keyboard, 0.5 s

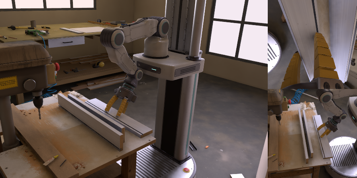R -81 589 1157, -41 79 -46, -54 -61 -57, 72. Camera 599, 1 36 93, 100 -3 0

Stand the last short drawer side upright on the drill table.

> r3 x12
